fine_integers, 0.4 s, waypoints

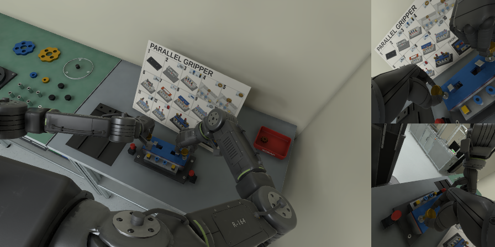R 442 -199 113, 0 0 -100, -27 96 0, 11, tips 13 23 104, 13 56 105, 6 38 53, -9 35 47, -18 35 43. L 465 -58 114, 0 0 -100, -99 15 0, 12, tips 13 -22 104, 13 -55 105, 5 -38 53, -9 -35 47, -18 -35 43. Base. Camera 70 -265 876, 53 11 -84, 28 -96 6
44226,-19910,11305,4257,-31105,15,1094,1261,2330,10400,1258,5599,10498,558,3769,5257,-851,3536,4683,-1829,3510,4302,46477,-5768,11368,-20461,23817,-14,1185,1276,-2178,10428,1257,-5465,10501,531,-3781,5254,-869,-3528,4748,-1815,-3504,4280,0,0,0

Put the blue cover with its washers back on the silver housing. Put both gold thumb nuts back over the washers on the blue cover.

44169,-20062,10418,4247,-31107,15,0,1388,3561,10042,1516,4297,10092,557,3719,5326,-879,3468,4739,-1754,3367,4347,46418,-5862,10476,-20426,23879,6,0,1387,-3597,10054,1471,-4064,10069,524,-3683,5415,-799,-3413,4789,-1782,-3510,4274,0,-11,-5
